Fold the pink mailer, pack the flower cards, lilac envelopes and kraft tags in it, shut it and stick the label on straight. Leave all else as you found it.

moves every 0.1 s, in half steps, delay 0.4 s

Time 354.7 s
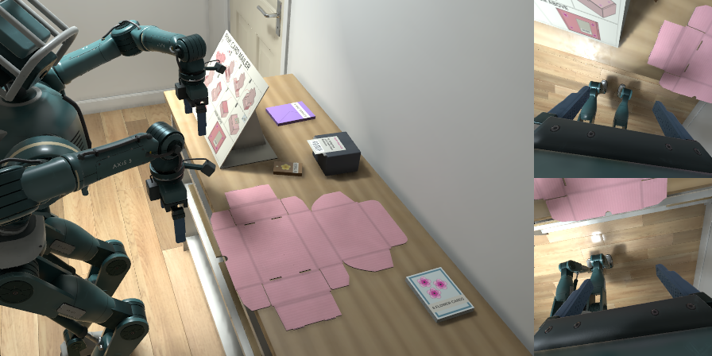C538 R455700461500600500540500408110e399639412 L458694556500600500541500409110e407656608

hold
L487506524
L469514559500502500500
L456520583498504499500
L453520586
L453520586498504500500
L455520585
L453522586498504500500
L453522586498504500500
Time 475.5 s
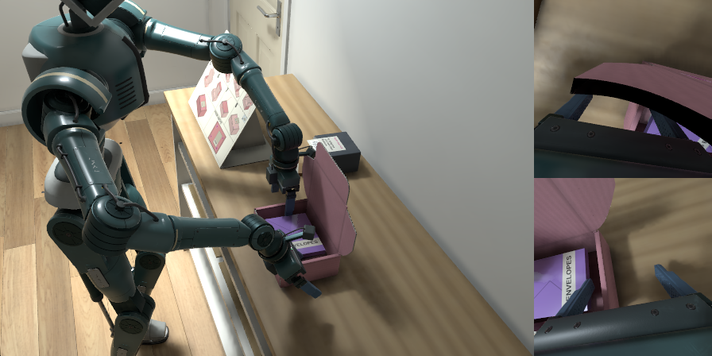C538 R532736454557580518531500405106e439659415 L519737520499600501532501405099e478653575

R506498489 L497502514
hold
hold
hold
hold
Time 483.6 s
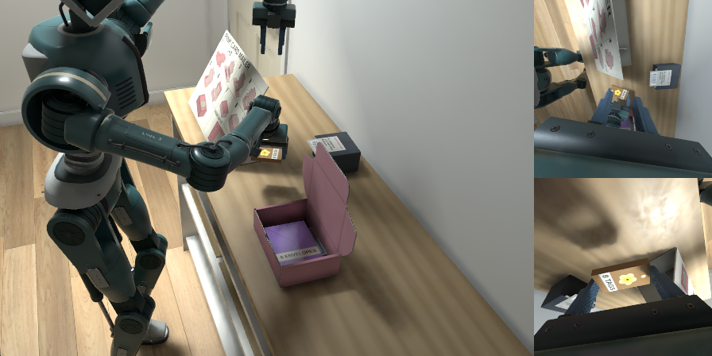C538 R505719552506593537401501515087e473662458 L509653585498600500600502499035e454601635

R537504395498560502500
R541508398498556500500
R543510400500550500500
R546514401500544500500
R550516402500540500500
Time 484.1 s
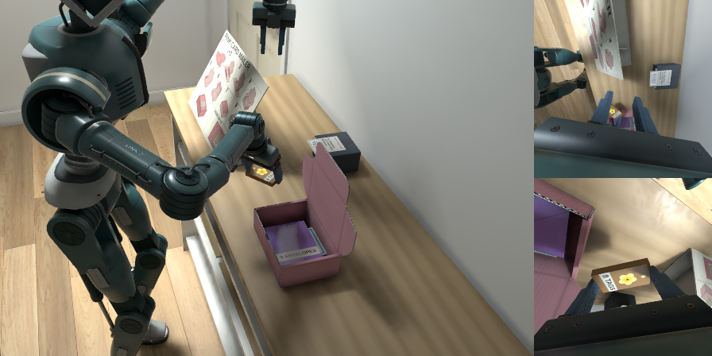C538 R508717523523593530422500563087e463659437 L509653585498600500600502499035e454601635

R552518404500538500500
R548518412500536500500
R530512445498522500500
R510504482
hold
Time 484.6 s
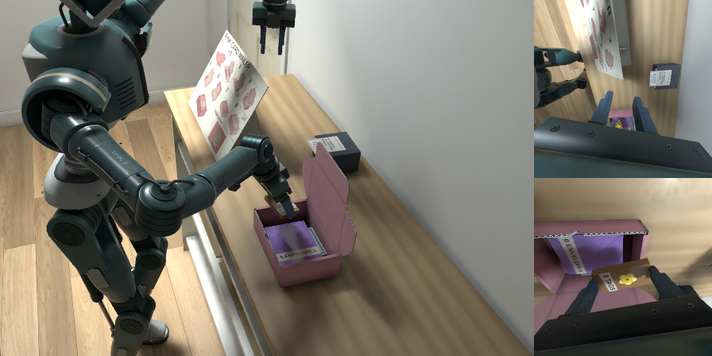C538 R520721497533593517456499590087e455660428 L509653585498600500600502499035e454601635

R500498502500500500500
R498504500
R500526500e503504505
R500550502
R500556502
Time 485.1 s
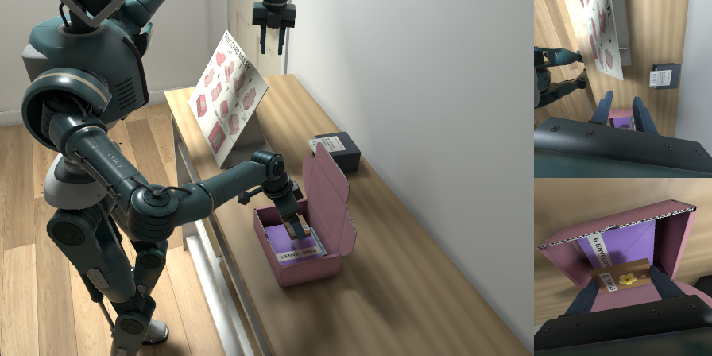C538 R526723487535593512468500595087e454660427 L509653585498600500600502499035e454601635

R498552500
R500538500
R498526500500500500516
R500510500
hold
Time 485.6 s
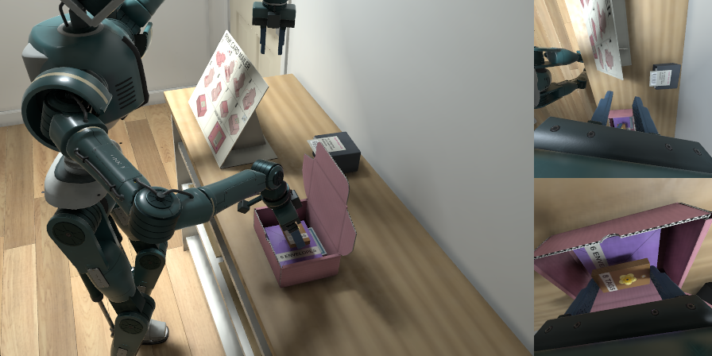C538 R525733487535593512468500595087e454664428 L509653585498600500600502499035e454601635

R500500500
hold
hold
hold
hold
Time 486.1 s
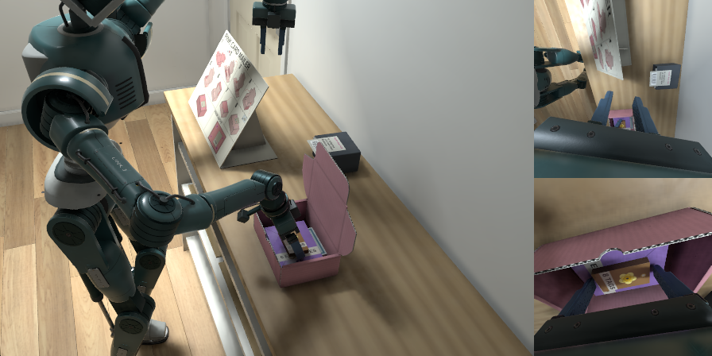C538 R525737487535593512468500595103e454666429 L509653585498600500600502499035e454601635

R498500500
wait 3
R498458500
R494414499500498500495
R490394500497490504500
R485398503494480507487
R483398505494472511500e507446495
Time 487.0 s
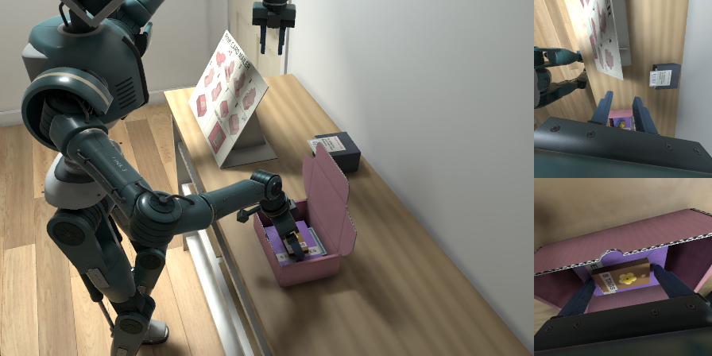C538 R525734487535593512468500595103e454665428 L509653585498600500600502499035e454601635

R478398506493466515479
R480398506493462515500
R482400509493460515473
R484400511489456512500
R487400512488450510479
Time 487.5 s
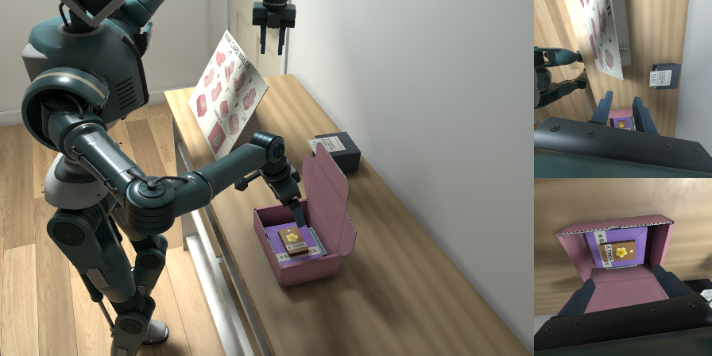C538 R521706487526596514450501587097e454652425 L509653585498600500600502499035e454601635

R491398514486444507500
R493400517487442505485
R493400517487442505500
R493400517486442507485e521432547
R494400519486442507500e510412549
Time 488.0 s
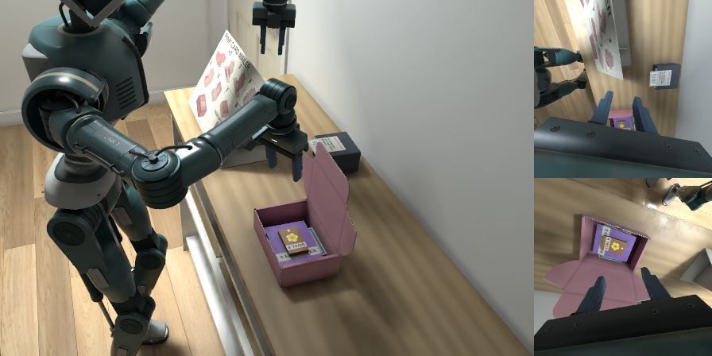C538 R517679490510599511418502557059e460640431 L509653585498600500600502499035e454601635

R494408517487446505500e502410549
R496442511491466502500e498444530
hold
R502500498500498500500
hold
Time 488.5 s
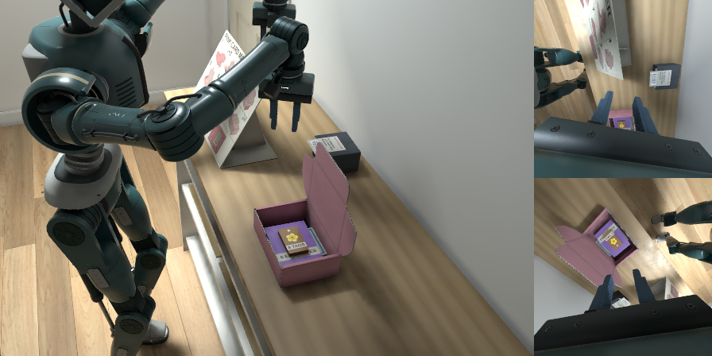C538 R515652495500600501400500507035e464620444 L509653585498600500600502499035e454601635

hold
hold
B500499501
B500495502
B500491504
